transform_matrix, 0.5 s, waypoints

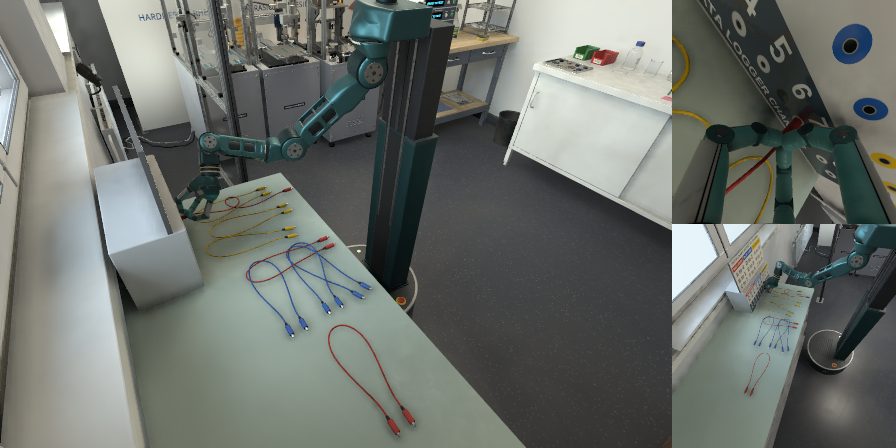R 716 -28 51, 67 2 -75, 39 -86 33, 1, tips 0 -10 137, 5 3 134, -9 5 137. Base. Camera 748 990 792, -38 -66 -64, -88 48 2
matrix: 0.634 0.394 0.665 0.716 0.517 -0.856 0.015 -0.028 0.576 0.334 -0.746 0.051; gripper: 0.001; thumb: 0.000 -0.010 0.137; index: 0.005 0.003 0.134; middle: -0.009 0.005 0.137
base: 0.000 0.000 0.000

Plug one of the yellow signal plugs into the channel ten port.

matrix: 0.636 0.395 0.663 0.712 0.516 -0.856 0.015 -0.028 0.573 0.332 -0.749 0.051; gripper: 0.021; thumb: 0.000 -0.019 0.136; index: 0.016 0.009 0.136; middle: -0.017 0.010 0.137
